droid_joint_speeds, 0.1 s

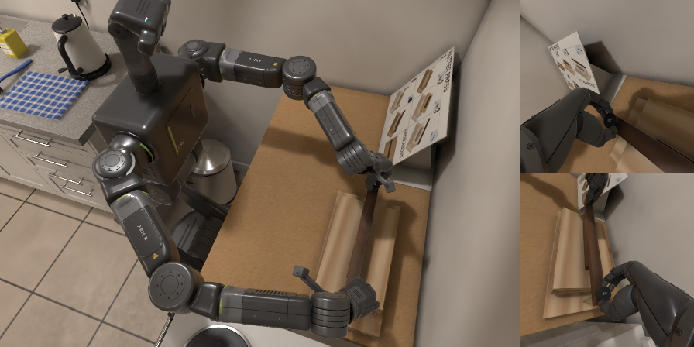R joints 83 41 -75 54 107 -68 -49, 623 -285 147, 0 0 -100, 55 84 0, 23, tips 14 29 124, 24 67 125, 6 66 125, -10 42 56, -22 42 51. L joints 92 3 -96 55 58 -98 107, 623 77 147, 0 1 -100, -55 -84 -1, 23, tips 16 -28 124, 23 -67 125, 7 -65 125, -10 -43 56, -22 -42 51. Torso joints 318. Base. Camera 561 -573 1045, -25 53 -81, 94 34 -6

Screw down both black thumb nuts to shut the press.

[0.10, 0.35, -0.37, 0.95, -1.06, 0.67, 2.42, 0.92, 0.000, 0.000, 0.000, 0.000, 0.000, 0.000, 0.000, 0.000, 0.000, 0.000, 0.000, 0.000, 0.000, 0.000, 0.000, 0.00, 0.61, 0.05, 0.87, -0.16, 0.79, -1.07, 0.91, 0.000, 0.000, 0.000, 0.000, 0.000, 0.000, 0.000, 0.000, 0.000, 0.000, 0.000, 0.000, 0.000, 0.000, 0.000, 0.000, 0.000, 0.000, 0.00]
